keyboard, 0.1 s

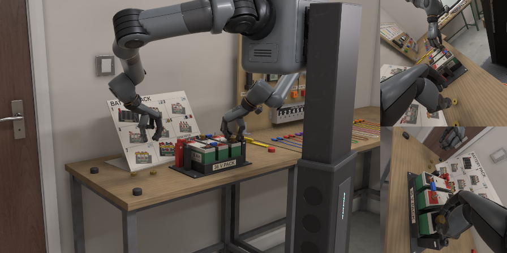R 169 414 1677, 5 96 27, -99 1 17, 19, tips 17 28 124, 25 64 125, 6 62 125, -14 59 121. L -145 382 1533, 0 100 0, -80 0 -60, 25, tips 16 -26 124, 25 -68 124, 6 -67 124, -13 -40 67. Base. Camera 538, 0 22 98, 100 0 0

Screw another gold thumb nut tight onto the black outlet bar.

R> x19 thumb 1 6 -4 index 0 -4 -2 middle 0 -2 -1
